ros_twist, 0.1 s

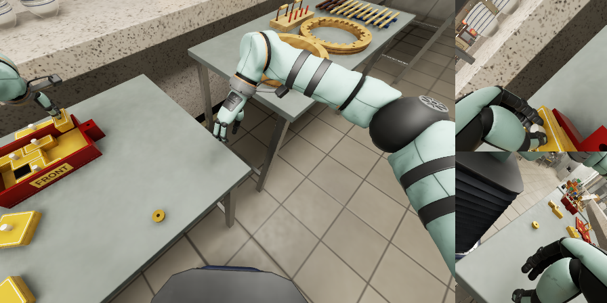R 510 15 93, 0 0 -100, -71 71 0, 22, tips 13 22 104, 20 57 105, 5 57 105. L 562 515 102, 2 -1 -100, -66 -75 -1, 7, tips 13 -29 105, 20 -48 105, 5 -49 106. Base. Camera 203 5 471, 55 3 -83, 4 -100 -1

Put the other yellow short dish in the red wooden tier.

right_twist: {linear: {x: 0.000, y: 0.000, z: 0.000}, angular: {x: 0.00, y: 0.00, z: 0.00}}
right_gripper: {position: 0.022}
right_thumb: {thumb_x: 0.000, thumb_y: 0.000, thumb_z: 0.000}
right_index: {index_x: 0.000, index_y: 0.000, index_z: 0.000}
right_middle: {middle_x: 0.000, middle_y: 0.000, middle_z: 0.000}
left_twist: {linear: {x: -0.011, y: -0.010, z: -0.005}, angular: {x: 0.02, y: -0.02, z: 0.17}}
left_gripper: {position: 0.000}
left_thumb: {thumb_x: 0.000, thumb_y: 0.000, thumb_z: 0.000}
left_index: {index_x: 0.000, index_y: 0.000, index_z: 0.000}
left_middle: {middle_x: 0.000, middle_y: 0.000, middle_z: 0.000}
cmd_vel: {linear: {x: 0.000, y: 0.000}, angular: {z: 0.00}}
